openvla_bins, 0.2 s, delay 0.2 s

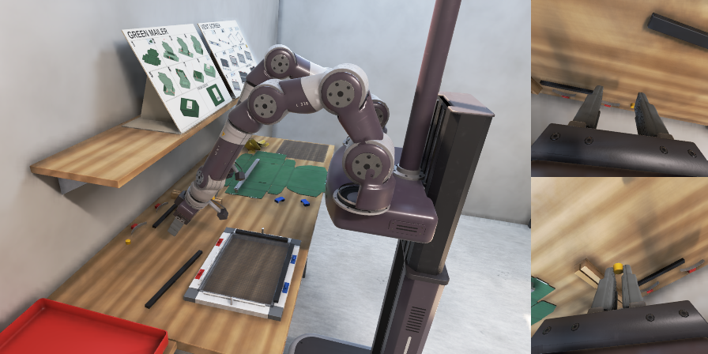R -187 57 1231, -38 83 42, -53 18 -83, 13. L -261 144 1067, -52 63 57, -33 47 -82, 50. Base. Camera 681, 4 -90 -44

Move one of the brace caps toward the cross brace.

142 127 131 133 130 133 0 127 123 140 125 126 127 136 128 128 128
